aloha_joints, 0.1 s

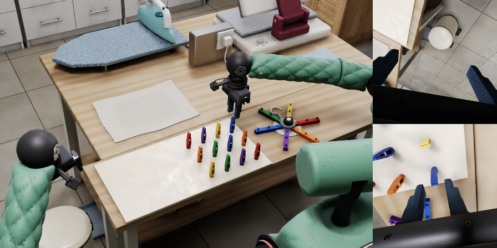R joints 98 39 -88 106 -82 95 -28, 739 -102 105, 0 0 -100, 100 9 0, 32. L joints 128 99 -85 125 -71 104 -132, 454 567 295, 37 -17 -91, -23 94 -26, 110. Torso joints 453. Base. Camera -440 630 1214, 69 -32 -65, -40 -92 3
[2.230, 1.736, -1.477, 2.186, -1.246, 1.808, -2.311, 1.00, 1.715, 0.676, -1.536, 1.854, -1.437, 1.655, -0.480, 0.29, 0.453, 0.000, 0.000, 0.000]

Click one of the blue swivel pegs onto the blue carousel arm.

[2.230, 1.735, -1.477, 2.186, -1.246, 1.809, -2.310, 1.00, 1.697, 0.677, -1.543, 1.860, -1.455, 1.641, -0.476, 0.29, 0.453, 0.000, 0.000, 0.000]
